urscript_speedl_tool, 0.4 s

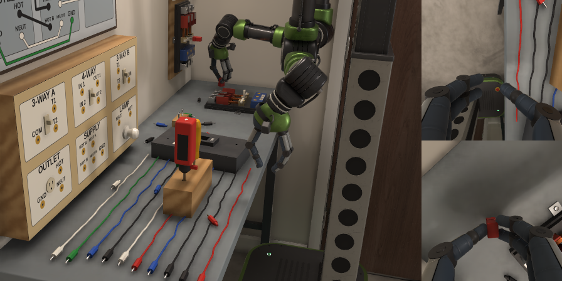R 66 580 2100, 16 98 9, 66 -4 -75, 9, tips 0 -12 143, 12 14 146, -12 13 146. L 161 540 1190, -1 100 -5, -93 1 38, 25, tips 0 21 146, 12 -20 147, -12 -21 147. Base. Camera 1492, 1 38 93, 100 -4 0

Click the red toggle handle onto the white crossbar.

speedl(in_tool([0.003, 0.013, -0.040, 0.00, 0.00, -0.02]), a=5) # right
rq_move(255) # right
set_thumb([0.000, 0.000, 0.000]) # right
set_index([0.000, 0.000, 0.000]) # right
set_middle([0.000, 0.000, 0.000]) # right
speedl(in_tool([0.000, 0.000, 0.000, 0.00, 0.00, 0.00]), a=5) # left
rq_move(204) # left
set_thumb([0.000, 0.000, 0.000]) # left
set_index([0.000, 0.000, 0.000]) # left
set_middle([0.000, 0.000, 0.000]) # left
set_base([0.000, 0.000, 0.000])
